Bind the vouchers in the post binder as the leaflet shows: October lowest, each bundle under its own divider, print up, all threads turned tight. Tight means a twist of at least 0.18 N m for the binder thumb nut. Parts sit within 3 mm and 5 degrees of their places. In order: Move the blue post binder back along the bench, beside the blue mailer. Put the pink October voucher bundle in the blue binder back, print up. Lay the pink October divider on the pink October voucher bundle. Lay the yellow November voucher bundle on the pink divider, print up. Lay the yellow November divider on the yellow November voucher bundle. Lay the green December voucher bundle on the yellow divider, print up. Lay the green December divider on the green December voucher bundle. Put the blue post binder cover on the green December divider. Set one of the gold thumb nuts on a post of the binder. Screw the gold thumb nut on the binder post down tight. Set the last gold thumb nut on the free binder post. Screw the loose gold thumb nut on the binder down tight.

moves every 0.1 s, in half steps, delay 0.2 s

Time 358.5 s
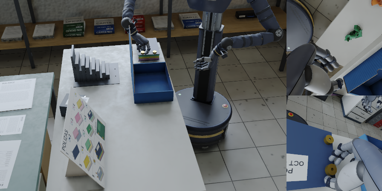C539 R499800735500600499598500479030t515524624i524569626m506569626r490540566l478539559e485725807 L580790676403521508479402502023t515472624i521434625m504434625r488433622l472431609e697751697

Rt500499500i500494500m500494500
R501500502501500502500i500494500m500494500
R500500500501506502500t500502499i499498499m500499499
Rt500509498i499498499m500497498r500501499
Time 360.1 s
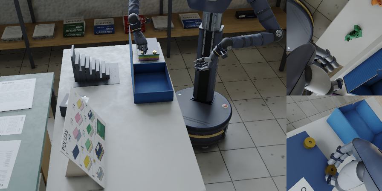C539 R499800734500600501536500407019t515528624i524561625m506563626r490540558l479541553e493716827 L580790676403521508479402502023t515472624i521434625m504434625r488433622l472431609e697751697

R501500502501594502500
R501500502501596502500r499502499
R501500502502596501500
R502500501502572499500
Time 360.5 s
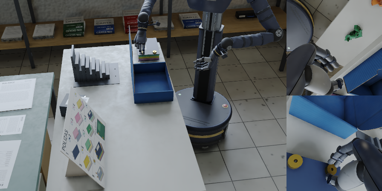C539 R499800734500600500470500405019t515529624i524562626m507563626r490541556l478542551e525741834 L580790676403521508479402502023t515472624i521434625m504434625r488433622l472431609e697751697

R502500501502534499500
hold
hold
Rt502512497
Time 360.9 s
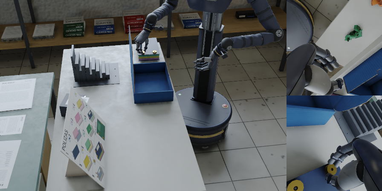C539 R499800734501600500428500431019t515529624i524562626m507563626r490543556l478542551e551756824 L580790676403521508479402502023t515472624i521434625m504434625r488433622l472431609e697751697

R502500501501498502500t501506499i499496499m500496499
R502500501501496502500t499500500i500501500m500501500
R502500501501494502500t500499500i500502500m500502500
R501500502500488500500t500497500i500503500m500503500
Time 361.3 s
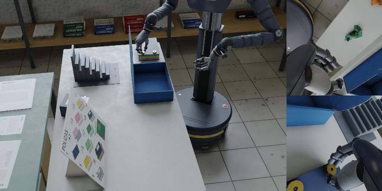C539 R499800735500600500428500431019t515529624i524562626m507563626r490543556l478542551e551756824 L580790676403521508479402502023t515472624i521434625m504434625r488433622l472431609e697751697

R501502502500456500500t500496500i500503500m500503500
R500502500502424499500t500495500i500507500m500506500r500499502l500499502
R498500501502408499500t500497500m500504499r500499504l501498503
R498500501499406498500i500504499r500497505l501498506
